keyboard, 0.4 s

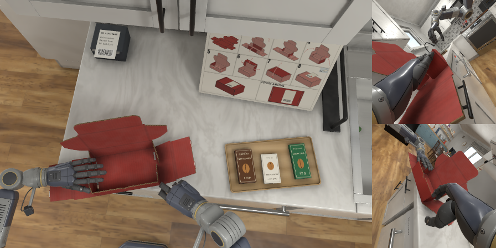R -27 966 72, -13 97 22, -83 -23 51, 59, tips 15 10 124, 24 84 125, 6 84 125, -10 40 66, -22 39 60. L -321 1080 141, 66 74 12, -74 67 -1, 30, tips 56 -104 74, 26 -144 96, 4 -153 102, -18 -145 97, -40 -123 85. Base. Camera 1990, 0 95 30, 100 -1 0

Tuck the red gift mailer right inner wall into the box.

R> d47 f10 w9 i10 q12 j6 L> index 1 -3 -4
